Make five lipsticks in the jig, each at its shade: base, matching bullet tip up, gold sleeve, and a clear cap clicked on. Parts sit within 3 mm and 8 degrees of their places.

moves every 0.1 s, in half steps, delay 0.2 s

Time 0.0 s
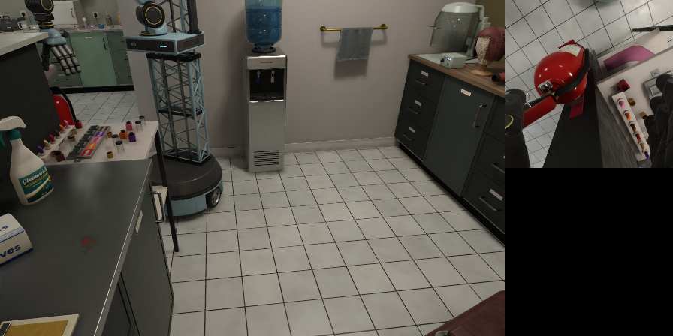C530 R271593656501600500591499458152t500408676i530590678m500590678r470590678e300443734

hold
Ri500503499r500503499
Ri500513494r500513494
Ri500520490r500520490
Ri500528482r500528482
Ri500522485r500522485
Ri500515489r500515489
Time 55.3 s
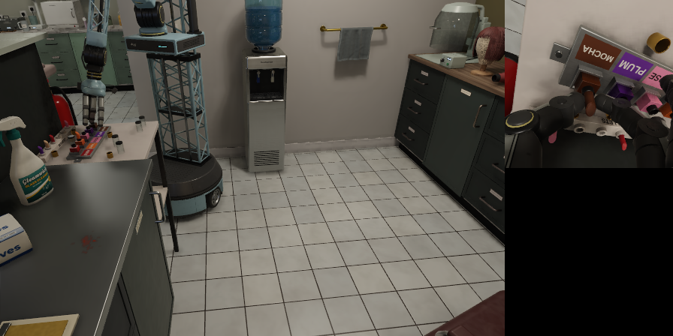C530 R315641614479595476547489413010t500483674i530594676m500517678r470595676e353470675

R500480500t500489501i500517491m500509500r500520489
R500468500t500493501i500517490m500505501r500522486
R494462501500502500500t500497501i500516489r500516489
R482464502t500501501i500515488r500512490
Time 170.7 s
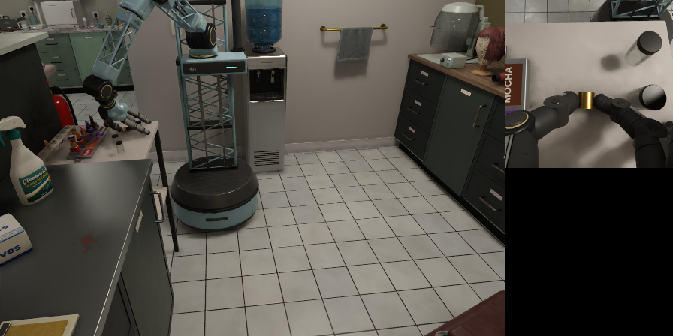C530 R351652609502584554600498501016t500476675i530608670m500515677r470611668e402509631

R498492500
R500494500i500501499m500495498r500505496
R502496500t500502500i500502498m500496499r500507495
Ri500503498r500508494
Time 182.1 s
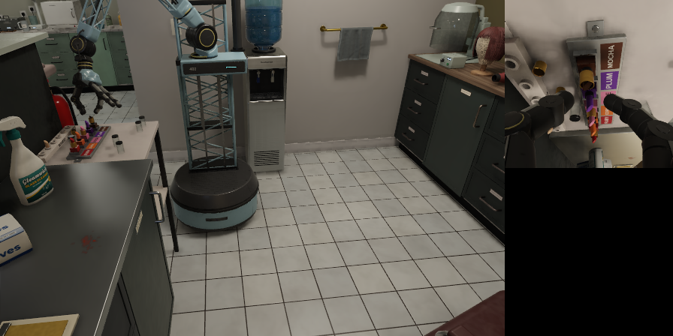C530 R314631614504591458600494498036t500469676i530625656m500529678r470624658e365476690

R498540496
R498536498t500503500m500497500r500501499e470522501
R500526502t500507500m500494500
R500514502t500510500m500491500
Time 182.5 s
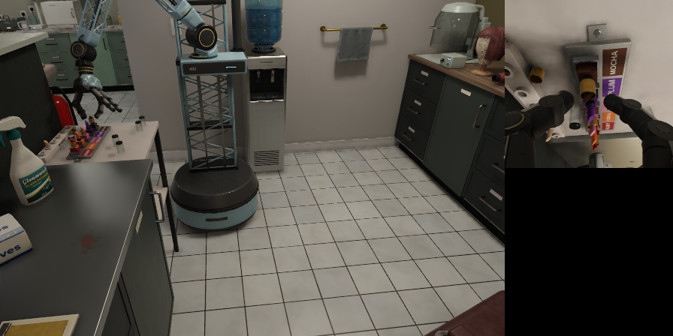C530 R314637614504591458600494498036t500469676i530625656m500529678r470624658e362479688

Rt500506500m500489500
Rt500506500m500494500
Rt500502499m500498499
Rt500511496i500496503m500486494r500500499
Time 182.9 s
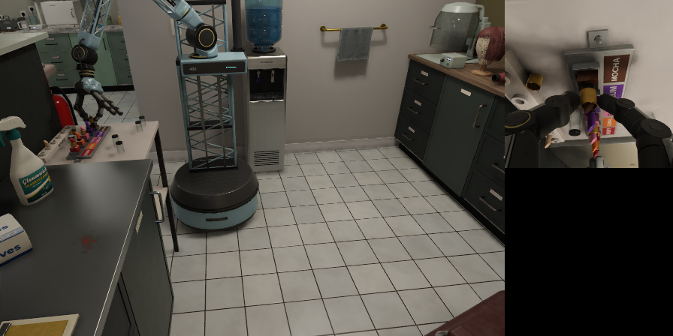C530 R314640614504590458600494498020t500477676i530625656m500520679r470623659e359482689

Rt500520491i500493506m500472486r500496503
R500502500t500524489i500493506m500465482r500493506
R500506500t500524489i500492506m500464481r500493505
R500512500t500522490i500492506m500466482r500494504
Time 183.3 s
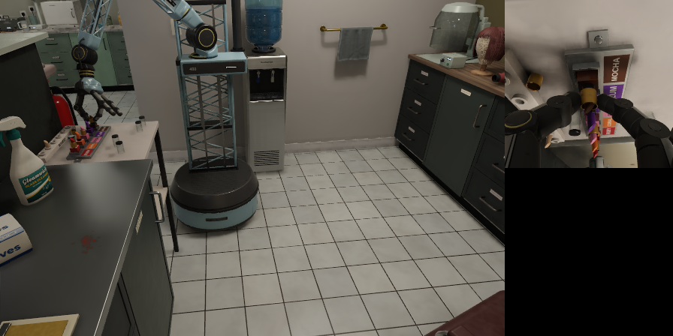C530 R314640614504590458600494498015t500480675i530621660m500518677r470617663e359482689

R502516500t500517493i500492506m500473488r500494504
R502518500t500511496i500492505m500482493r500492505
R500518500t500514494i500492505m500477490r500492505
R500518500t500518493i500492505m500472488
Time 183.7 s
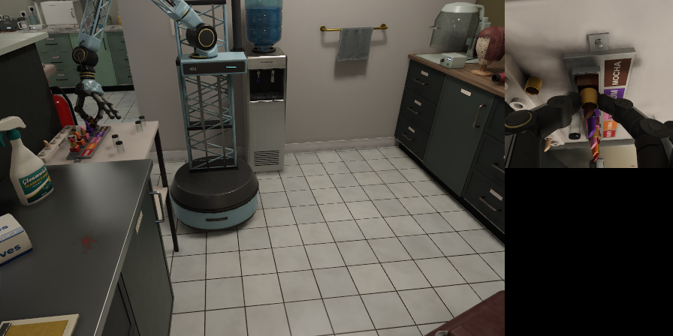C530 R314642614504590458600494498015t500480675i530612667m500518677r470610669e357483689

R500522500t500521491i500492505m500468484r500495503
R500524500t500523489i500492505m500464481
Rt500526488i500493503m500461479
Rt500527487i500496502m500459477
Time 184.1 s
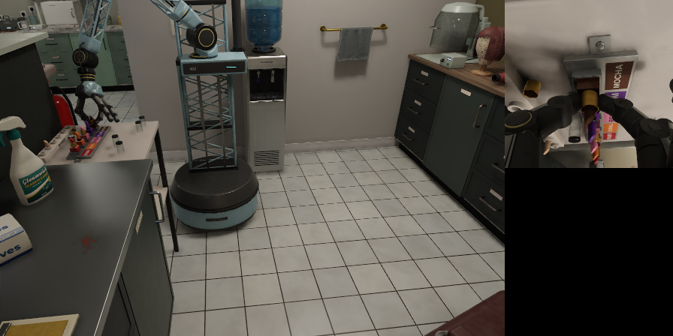C530 R314644614504590457600494498013t500481675i530602673m500518677r470602673e356484688

hold
Ri500497501
Rt500521491i500498501m500468485
R502514502t500507497i500499500m500488496
R502508502t500499500i500502499m500500501
R502506502
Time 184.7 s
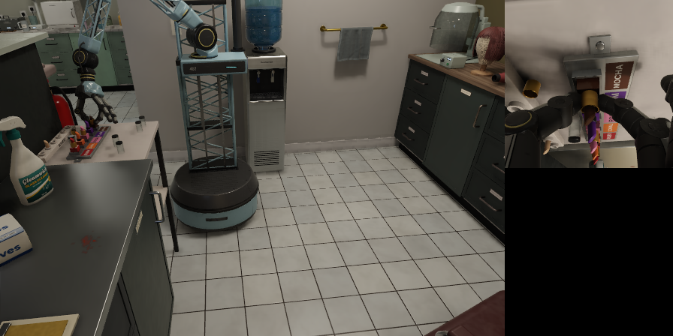C530 R314644614504590457600494498014t500481674i530595676m500518676r470601674e356484688

R500502502t500499500m500501500
R500498500
R500498500t500497500m500502499
R500496500t500492501i500510495m500507500r500508495
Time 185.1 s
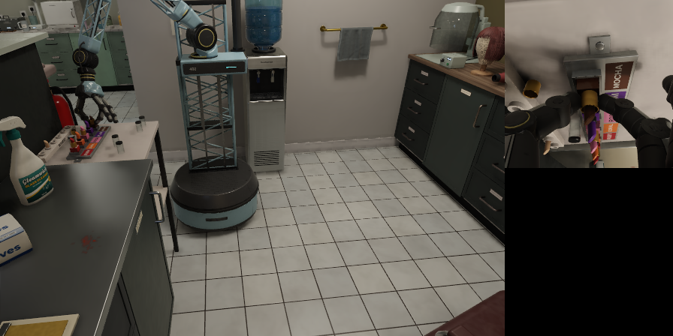C530 R314644614504590458600494498018t500479675i530597675m500520677r470601674e356484688

R500492502t500490501i500518489m500510500r500513491
R502478500i500519488m500507501r500514491
R502462500t500496501i500516489r500514490
R500452498500504500500i500511492r500512491e533470505
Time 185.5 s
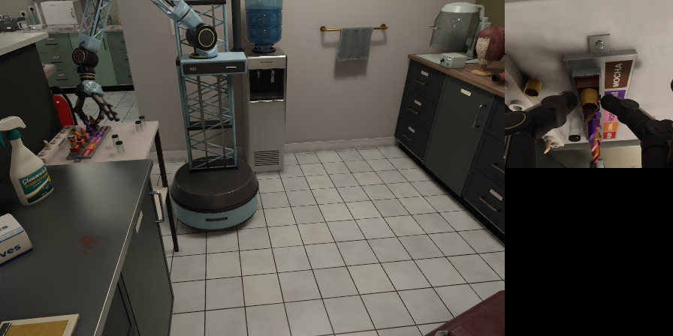C530 R314643614504590458600494498032t500472675i530608669m500527677r470609669e357484688

R498452496502508500500t500501500i500509493r500509492e536470503
R495462490502518500500t500504500m500496500
R495476486502528500500
R495488484504534500500t500501500m500499500
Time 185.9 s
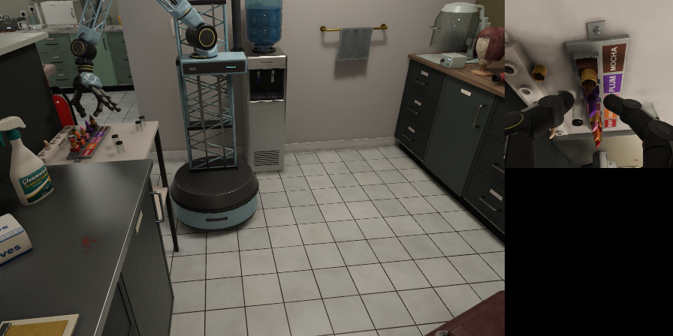C530 R313633613502591458600494494036t500470676i530623658m500529678r470622659e363478689

R493492485504536500500t500507498i500498501m500490497r500503497
R492492481504538500500t500501500i500499500m500499500r500505496
R492494483504538500500t500504499m500495499r500504496
R494496482504536500500t500510497i500495504m500488496r500501499
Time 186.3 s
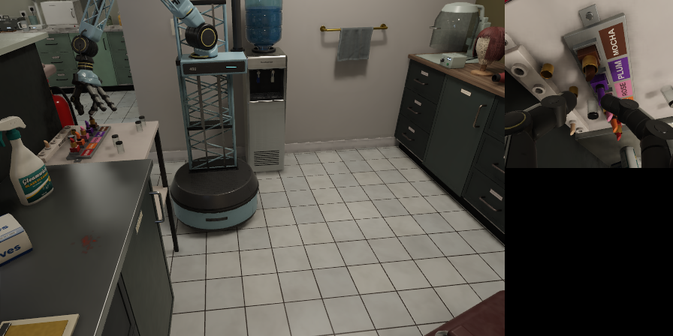C530 R312630610493592461595494469025t500474675i530623658m500523677r470619662e371475683

R492498483504536500500t500499500i500502499m500502501r500505496
R490498483504536500500t500497501i500502499r500503497
R492500481504536500500r500505496
R492500483504536500500r500505496
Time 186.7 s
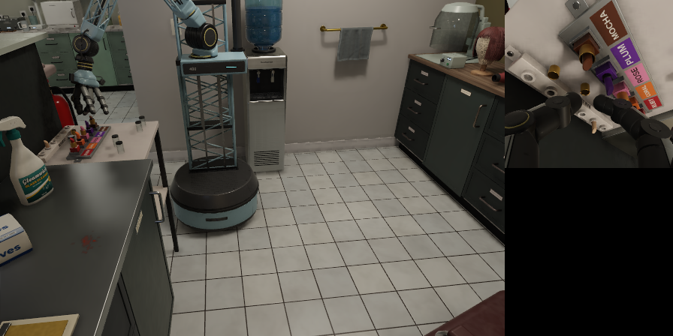C530 R310629606484593466583494444016t500478674i530623658m500518676r470620661e381476674

R492500483504536500500e551520443
R492500481502538500500r500503497e551524443
R492504481502538498500
R492504481502536498500
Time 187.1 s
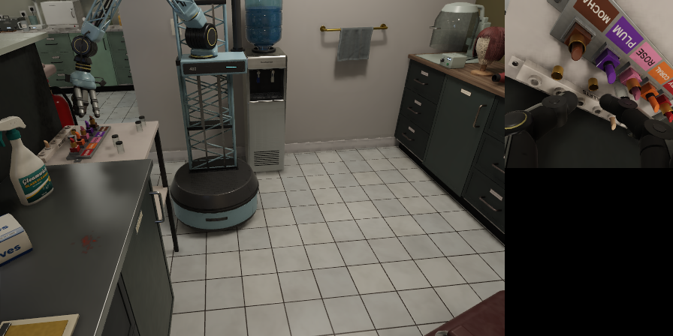C530 R308629603477594473565494424026t500474676i530625657m500524678r470624658e392479662

R492506483504536498500
R490506483504536498500
R490506481502536498500
R490508481502536498500
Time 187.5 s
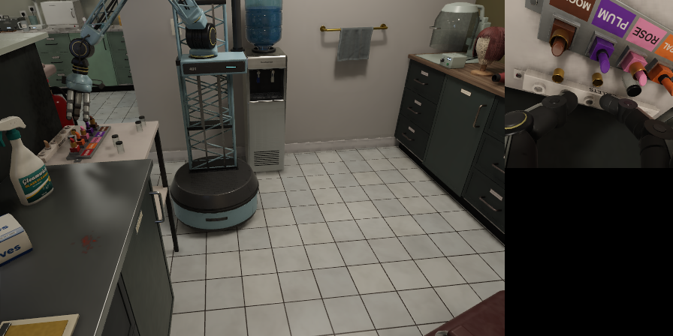C530 R306630599473595482542494409027t500474676i530625657m500524678r470624657e402486649

R490510483502536498500e532550453
R492512481502536498500
R490512483500536498500
R490516483500536498500
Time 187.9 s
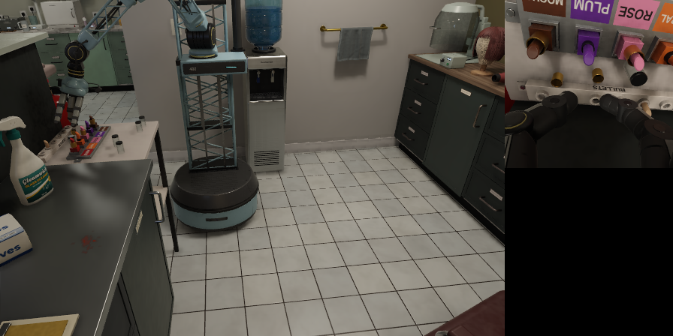C530 R304632595472595490517495402027t500474676i530625657m500524678r470624657e410497637

R490520481500536498500
R490526483500536496500
R490532483500534496500e499558468
R491540487500530498500e494554472
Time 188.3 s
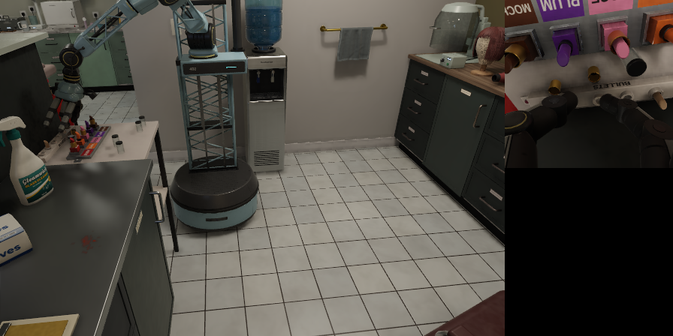C530 R302637591472596499486495401027t500474676i530625657m500524678r470624657e415512626

R493544489500524498500
R497538492500514500500
R498528498498506500500
R500512500
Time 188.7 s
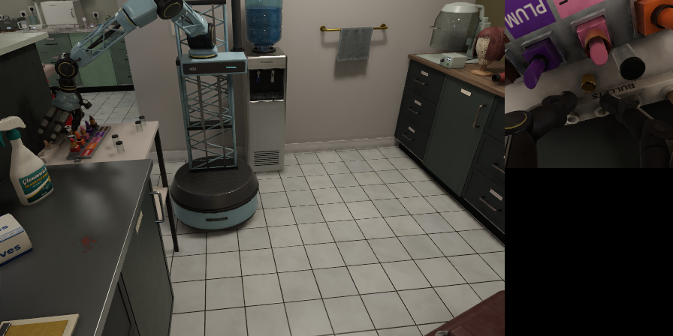C530 R300644589474597504469495405027t500474676i530625657m500524678r470624657e414521622

R500504502
hold
hold
R498510500
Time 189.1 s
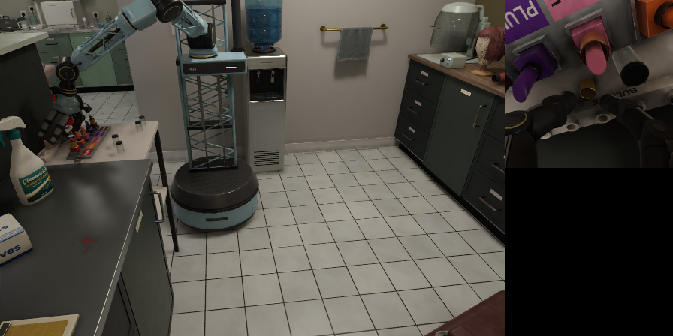C530 R300647589474597503468495405027t500474676i530625657m500524678r470624657e413524621

R496520500
R496526500
R498522500t500501500m500499500
R500516500t500504500m500496500
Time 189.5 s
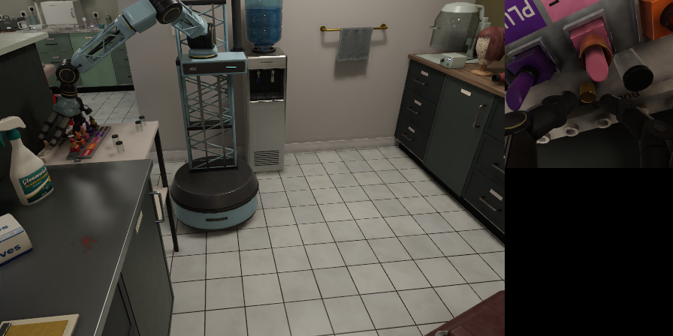C530 R300650589474597503468495405027t500474676i530625657m500524678r470624657e413525621

R500510500
Rt500504500m500496500
Rt500504500m500496500
R498504500500500500500t500504500m500496500
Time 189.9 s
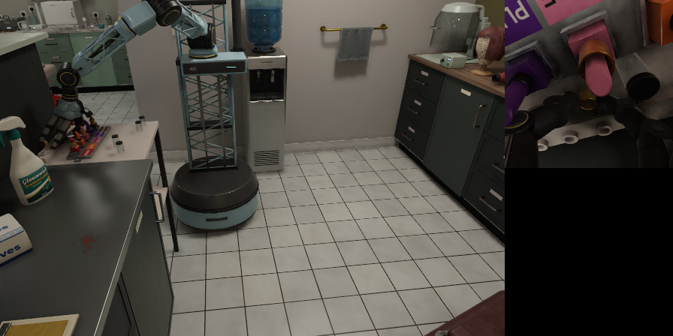C530 R300652589474597503468495405021t500476676i530625657m500521678r470624657e412527620

Rt500501500m500499500
R500502500t500510496i500498502m500484493r500497503
R500490498t500521491i500494505m500468484r500493506
R502472496t500528486i500491508m500458476e505480508
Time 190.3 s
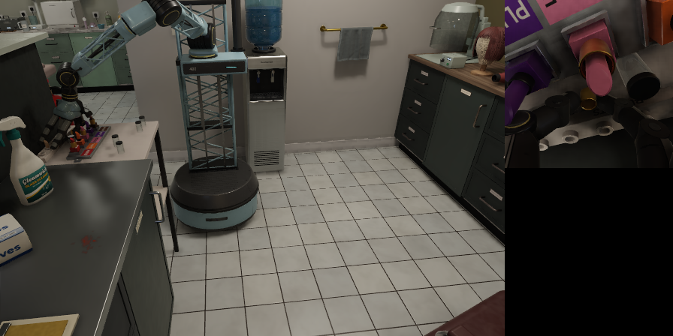C530 R300652589474597504468495405019t500477676i530625657m500519678r470624657e412527620

R511444489500504500500t500523490i500492507m500467483r500492506e519472508
R524428478500510500500t500518493i500492506m500474488r500492506e535472507
R540426458500514500500t500513495i500492506m500480491r500492506
R550434447500518500500t500516494i500492506m500475489r500492505
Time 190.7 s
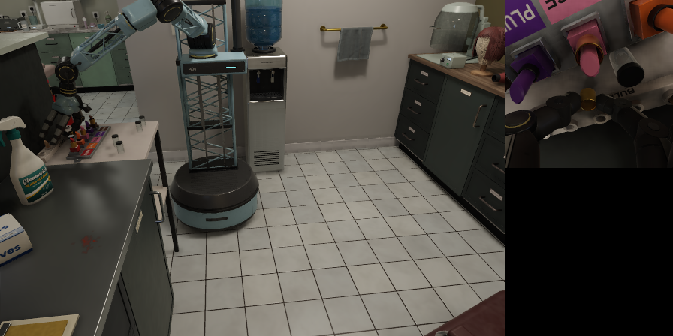C530 R301644587474597504466495406014t500479675i530617664m500517677r470616664e414524621

R555446441500520500500t500519492m500471486r500492505
R557460441502520500500t500522491m500467483r500492505
R551474445502518500500t500525489m500463480r500492505
R542486454500516500500t500528487m500459477r500493504e523518492
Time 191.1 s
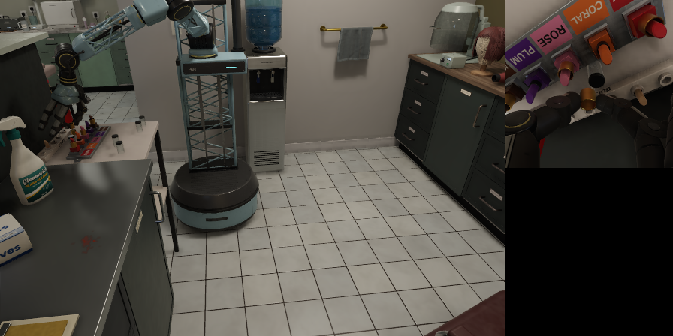C530 R312631576475597507454494411015t500479675i530607671m500517677r470607670e424522620

R527498469500512500500t500527487r500496502e512512495
R517506484
R507506491t500525488m500462479r500498501
Rt500520492i500499501m500469485r500496502
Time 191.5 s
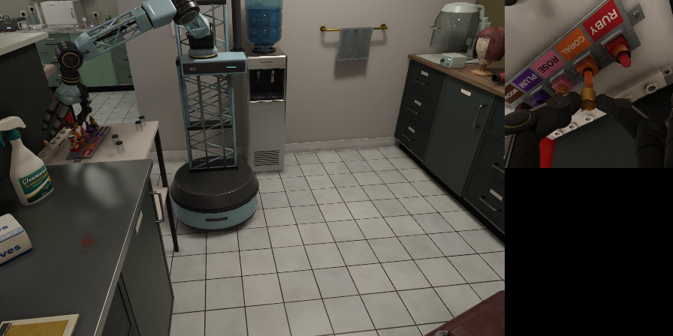C530 R319629568476596510445495417014t500480675i530607671m500517677r470599675e430526619

Rt500514495i500497502m500477490r500494502
Rt500511496i500498501m500481492r500496501
Ri500500499
R496500502i500502498m500481492r500499500
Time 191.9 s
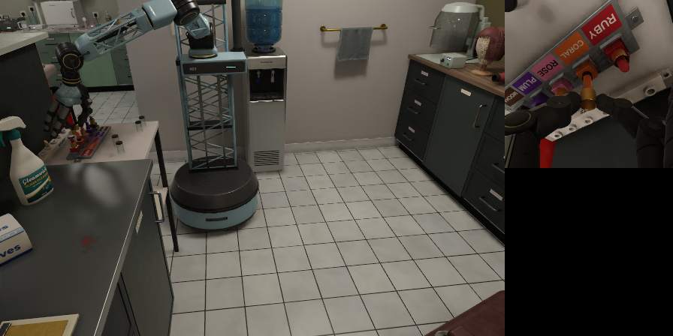C530 R320630567476596510445495416015t500479675i530605672m500517677r470594677e431527618

R494502503498502500500
R494504503
R498508500i500507496r500501500
R500518500
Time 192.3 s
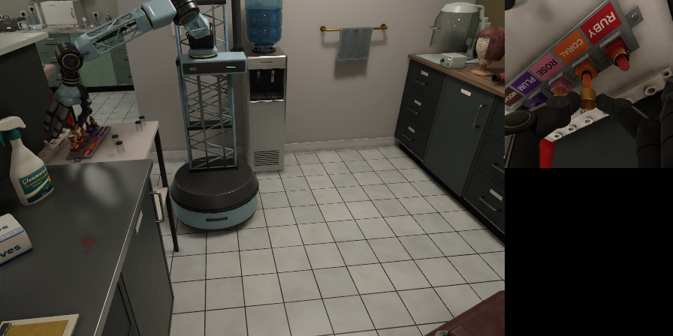C530 R319630568476597510445495417015t500479675i530601675m500517677r470593677e430527618

R500528500
R500534500
R500534500
R500526500
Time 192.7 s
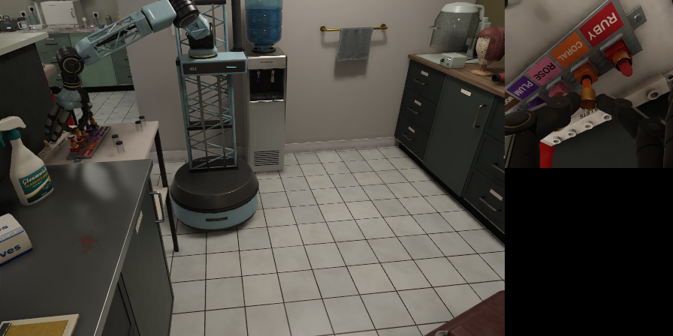C530 R319634567476597510445494417015t500479675i530606672m500517677r470594677e430529617

R500516500
R500508500
R500506500
R500506500
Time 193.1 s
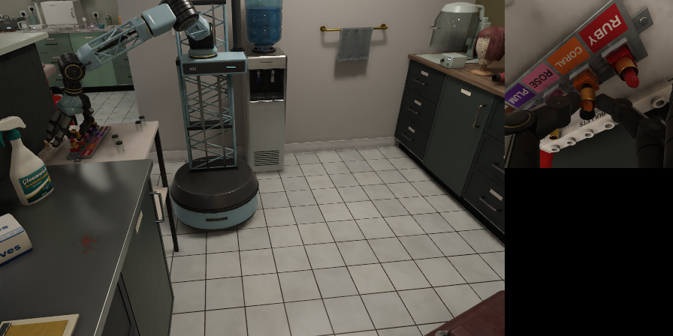C530 R319639567476597510445494417015t500479675i530607671m500517677r470594677e429532616

R500508500
R500512500
R500516500
R500518500
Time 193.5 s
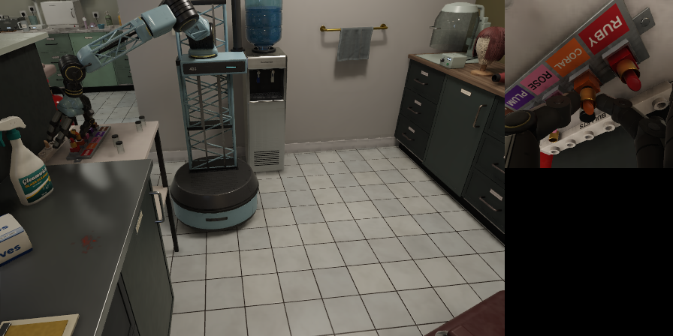C530 R319641567476597510445494417015t500479675i530607671m500517677r470594677e429533616

R502520500t500515494m500477490
R502522500t500518492m500473487e496506498
R502526500t500521491m500469485
R500524500t500524490m500465482
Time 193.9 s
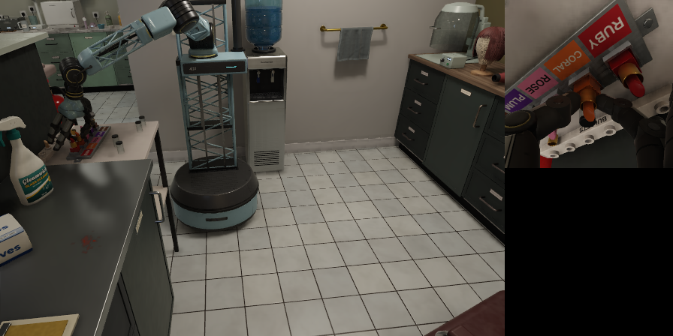C530 R319643568475596509445494417015t500479675i530607671m500517677r470594677e429534616

Rt500526488m500461479
R502524500t500527487m500459477
hold
R502522500502500500500t500521491m500468484
R500516500t500507498m500488496
R500510500t500499500i500501500m500500501
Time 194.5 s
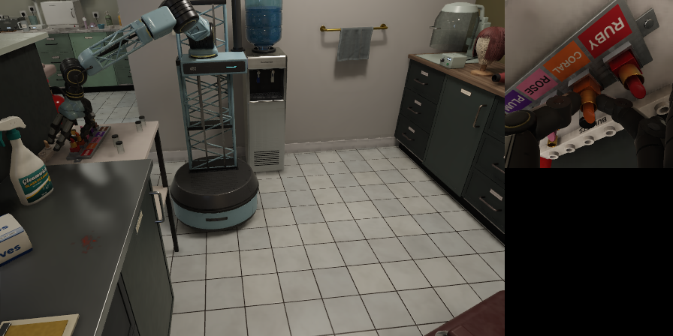C530 R319643568475596509445494417014t500480674i530607671m500517676r470594677e429534616

R500506500
R500502500t500499500m500501500
R500500500t500499500i500501500
R500498500t500497500m500502499
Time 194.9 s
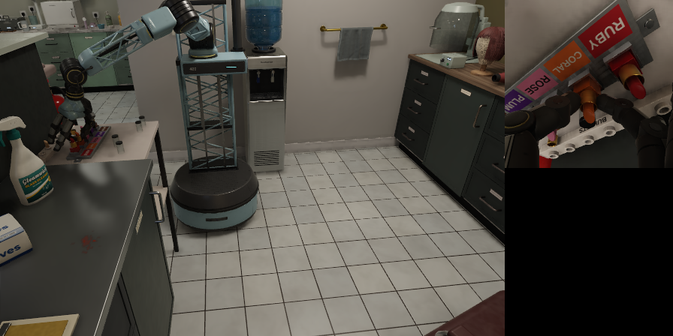C530 R319643567475596510445494417017t500478675i530606671m500518677r470594677e429534616

R500494500t500492500i500505497m500508500r500510495
R500490500t500490501i500511492m500510501r500519490
R500480502t500493501i500513490m500508501r500520489
R500470502t500497501i500511491r500516489
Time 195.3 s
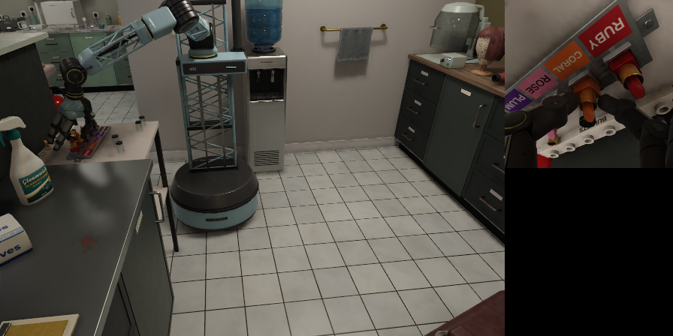C530 R319643567475596510445494417026t500473675i530610669m500523677r470598675e429534616

R500460500i500508493m500501501r500510492
R500458500500498498500i500507494r500510492e497472510
R492464505498492496500t500503499i500505495m500496499r500509492e485464513
R485474511495484492500t500501500m500499500r500509492
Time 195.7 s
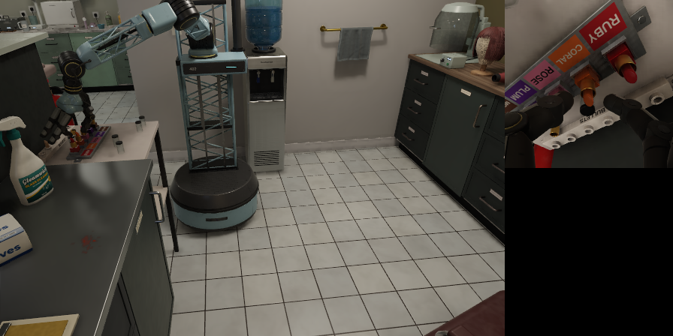C530 R319636567475596510445494417037t500469676i530620662m500529678r470615665e430531617

R477486516495478488500i500502498r500505496
R473490516493474485500r500503497
R472496519492472483500r500505496
R470500519494472482500
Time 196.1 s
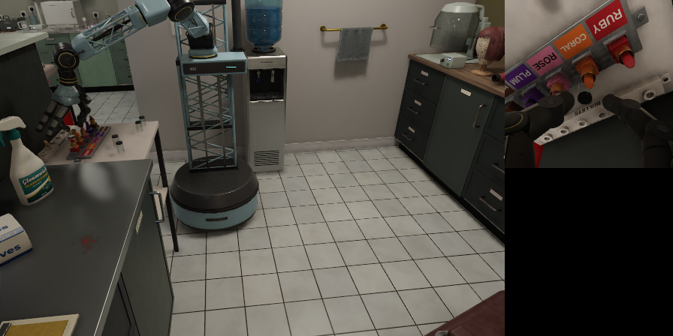C530 R316631570481598504455495411035t500470676i530624657m500528678r470622660e425523620

R472512519495472484500r500502498
R473520516495474484500
R479530514497478486500
R483536510499484490500e448512507
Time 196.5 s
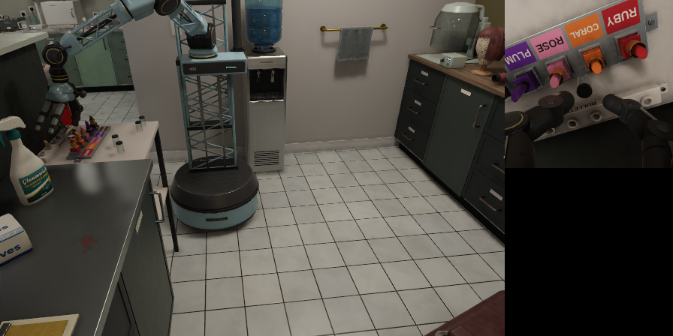C530 R310632573492600497474495403035t500470676i530625657m500528678r470625657e411517624

R490534505499492494500
R496522502
R500510500
hold
